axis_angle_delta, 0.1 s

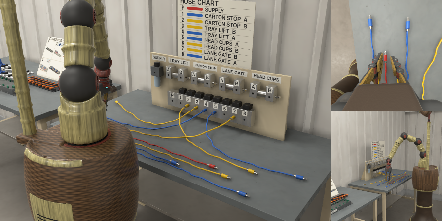R 536 267 79, 5 16 -99, 97 -26 1, 25. Base. Camera -930 -726 805, 85 37 -38, 39 -92 -2

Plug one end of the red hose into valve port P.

position: -0.1 -0.2 -0.2; rotation: -0.91 0.31 -0.27 0.1
base: 0.0 0.0 0.0
